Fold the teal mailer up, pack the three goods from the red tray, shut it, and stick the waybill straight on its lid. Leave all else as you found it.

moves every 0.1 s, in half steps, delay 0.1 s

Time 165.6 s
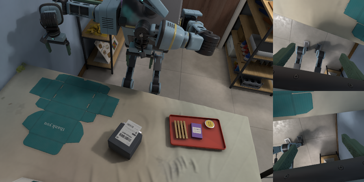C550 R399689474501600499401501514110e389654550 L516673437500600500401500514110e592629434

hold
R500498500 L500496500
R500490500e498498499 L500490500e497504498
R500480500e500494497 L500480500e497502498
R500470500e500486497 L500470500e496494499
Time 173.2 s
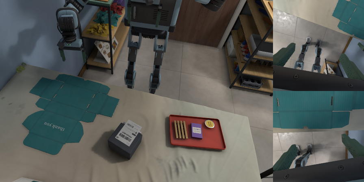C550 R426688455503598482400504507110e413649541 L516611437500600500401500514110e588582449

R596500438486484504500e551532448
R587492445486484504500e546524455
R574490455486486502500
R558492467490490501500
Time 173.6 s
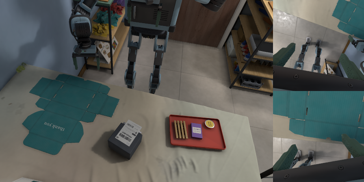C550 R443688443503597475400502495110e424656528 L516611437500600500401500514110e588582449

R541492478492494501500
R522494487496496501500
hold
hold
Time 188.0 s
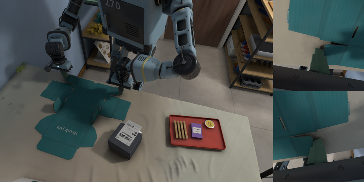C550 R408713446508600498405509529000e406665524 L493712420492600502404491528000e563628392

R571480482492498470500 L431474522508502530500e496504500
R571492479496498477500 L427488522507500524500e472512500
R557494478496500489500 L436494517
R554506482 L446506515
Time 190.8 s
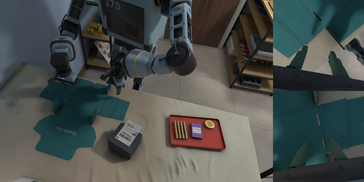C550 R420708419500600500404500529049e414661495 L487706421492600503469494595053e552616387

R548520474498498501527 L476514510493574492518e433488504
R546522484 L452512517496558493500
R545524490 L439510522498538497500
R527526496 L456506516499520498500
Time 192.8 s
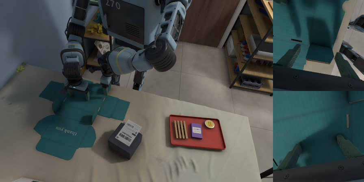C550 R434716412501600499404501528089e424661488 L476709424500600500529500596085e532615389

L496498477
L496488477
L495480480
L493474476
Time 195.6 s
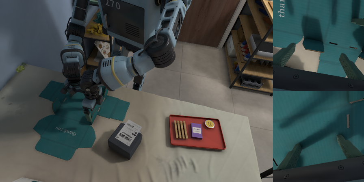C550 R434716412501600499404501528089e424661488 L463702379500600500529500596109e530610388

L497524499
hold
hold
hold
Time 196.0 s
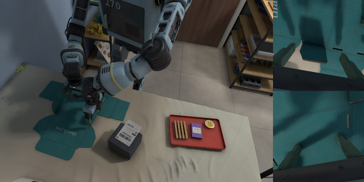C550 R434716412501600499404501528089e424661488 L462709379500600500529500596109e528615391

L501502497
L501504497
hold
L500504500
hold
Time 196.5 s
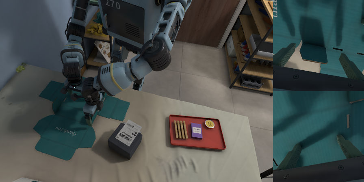C550 R434716412501600499404501528089e424661488 L463709379500600500529501596109e528615391

hold
hold
L503500510
L505500520
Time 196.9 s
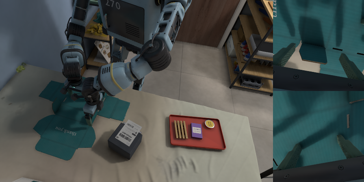C550 R434716412501600499404501528089e424661488 L463710379500600500529501596109e528615391

L505492520
L504482514502502499500e505480493
L505476516
L506474522
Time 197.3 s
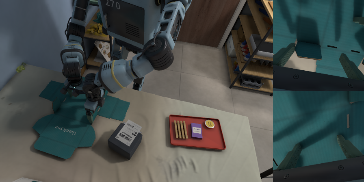C550 R434716412501600500404501528089e424661488 L464706383500600499530501595110e529613389

L508472530508500498500
L510472536514500496500
L514476543518500494500
L517484548519502493500
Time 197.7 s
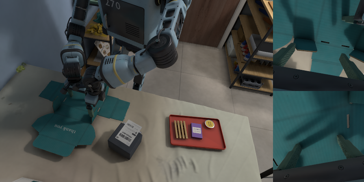C550 R434716412501600500404501528089e424661488 L465699387500600503529497596110e532608387

L517490553519502493500
L518496554519500493500
L517502553521500492500e501506502
L518510550521500492500e499510503
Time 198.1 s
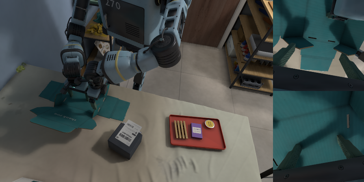C550 R434716412501600499404501528089e424661488 L468695396503599512529488595110e535606386

L517518545518502492500
L518524543515502494500
L516526535507500496500
L510526522500500500500
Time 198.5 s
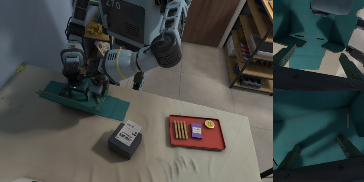C550 R434716412501600499404501528089e424661488 L470695405505598518529481594108e535607387

L508524509492500502500
L504524500486500504500
L498520485486498504500
L495514471489498502500
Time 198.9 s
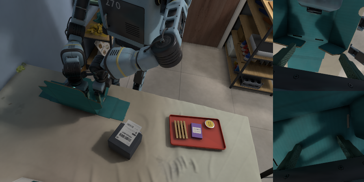C550 R434716412500600499404501528089e424661488 L471698407502600507530493595108e536607386

L493514465491500501500
L494518466493500500483e491500501
L497522479497500499500
L499526491502500499467
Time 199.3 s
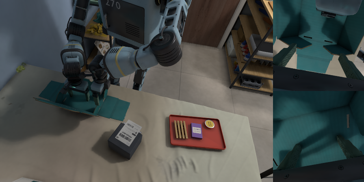C550 R434716412500600499404501528089e424661488 L469697400499600499529502596098e535605386

L502526496
L503526498503500498476
L503528498
R499514503501500502485 L502524496503500498482
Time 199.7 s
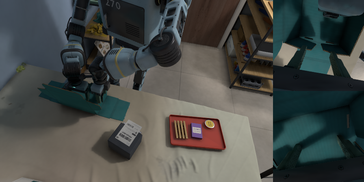C550 R434716412500600499404501528089e424661488 L469699400499600499530502595053e534605386

R499476503501502502500 L502524496
R500434504501502502466 L502520496
R496402500495502503500 L502526496
R490406503489502504472 L502532496
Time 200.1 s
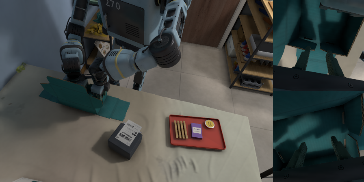C550 R434707413500600499404500529055e423661488 L469700400499600499530501595039e534606386

R476424507482502506500
R458444511478500506475
R428470516478500506500
R408494521481500507488
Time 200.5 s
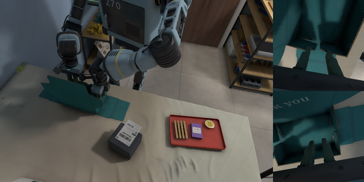C550 R428691415495599484405500530016e418661493 L469700400499600499530501595037e534607387

R399508525484500505500
R399516525488500503495
R400528524
R401538525500500500500
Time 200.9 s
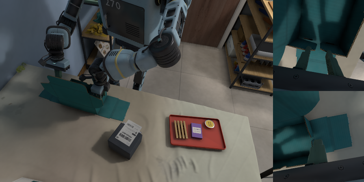C550 R409692420492596474405500530000e407662506 L469700400499600499530501596037e534607387

R406546525506500499500
R407550527508500498500
R406552525510500497500
R414552523512500497500
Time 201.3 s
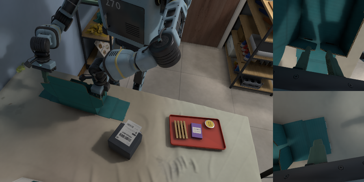C550 R386702427493597477405500530000e399660514 L469700400499600499530501596037e534607387

R449556511520500495500
R487558501530500492500
R506550494528500493500
R504538495520500495500
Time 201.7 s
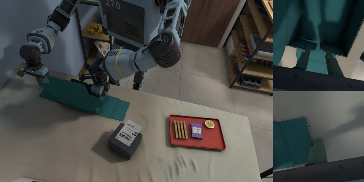C550 R378713429498600493405500530000e397657509 L469700400499600499530501596037e534607387

R502522499512500497500
R499508498
hold
hold
R506502494
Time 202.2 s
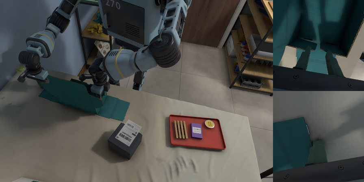C550 R378717430500600500405500530000e398655503 L469700400499600499530501595037e534607387

R511500491
R513500490
R508498493
R506494494
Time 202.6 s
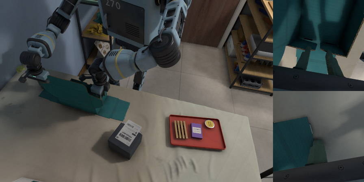C550 R380716429499600500405499530000e399656502 L469700400499600499530501595037e534607387

R509488495
R510478494
R512470493
R520462491
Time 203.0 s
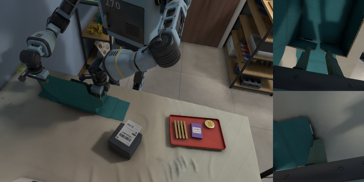C550 R380713429499600500405499530000e398655502 L469700400499600499530501596037e534607387

R528458488
R536462486
R534472487e500496496
R495498499
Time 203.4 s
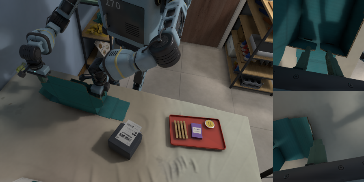C550 R384705428499600500405499530000e398655502 L469700400499600499530501596037e534607387

R453526511
R450558510499500494500
R474572503497500490500
R504550495494498482500
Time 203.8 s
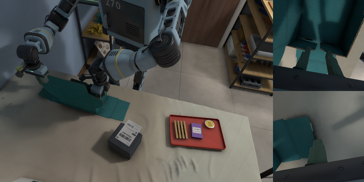C550 R379709429501600500405501530000e396654503 L469700400499600499530501596037e534607387

R520512491493498476500
R530478487492500475500
R539462487492500475500
R567464479495500480500
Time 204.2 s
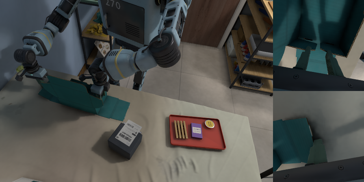C550 R381713428515599495406516529000e397654503 L468700400499600499530501595037e534607387

R586472473496500486500
R580470474
R554460482501500502518
R542462485494500510500
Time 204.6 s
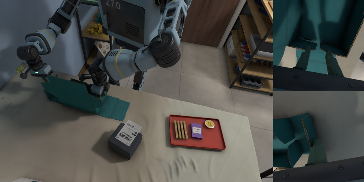C550 R395704424525596491408527529000e400656502 L468700400498600500530501596037e534607387

R538466485487500517539
R538472485480500521500
R538480485479502524530
R538490482480504525500
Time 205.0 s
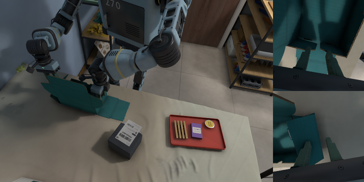C550 R404696421514598483405518527040e403659504 L468700400499600499530501596037e534607387

R539498480479504528510
R545504474477504525500
R548512472477504520500
R532528475476504514500
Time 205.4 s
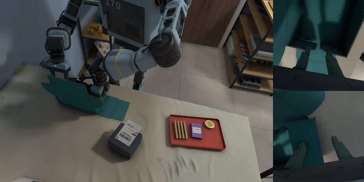C550 R412695417494594467404503528064e408663508 L468700400498600499530501596037e534607387

R508542479476502510500
R496550481477500509500
R493552483479500508490
R493544488482500506500
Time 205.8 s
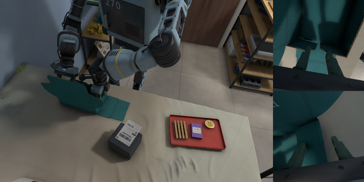C550 R417702413485586452404500530064e412667514 L468700400498600499530501596037e534607387

R494532494488500503474
R494520497
R488516500500500500480
R488512500
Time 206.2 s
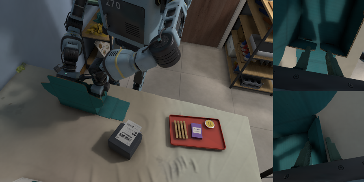C550 R416708412483581443404500530036e414668518 L468700400498600499530501595037e534607387

R488508500
R488508500
hold
R488508500502502503490
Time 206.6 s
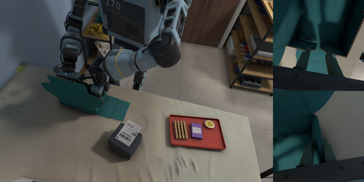C550 R416709412484580443404502529022e414668519 L468700400498600500530501595037e534607387

R488508500502502503490
R490508499502502503490
R490510499503500505490
hold
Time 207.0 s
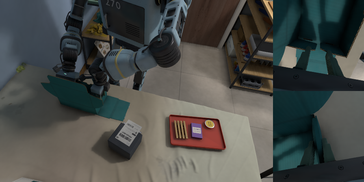C550 R415709412484580442404502529019e414668519 L468700400498600499530501595037e534607387

hold
hold
R495508499503502505510 L507520496501500497507
R498506497503502505508 L508512498
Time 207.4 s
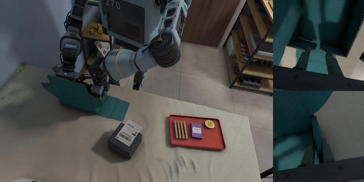C550 R415709412484580442404502529018e413668519 L468700400498600499530501595037e534607387

R502504496 L508512498
R502500496501500502492
R499498498
R496496500501500502490
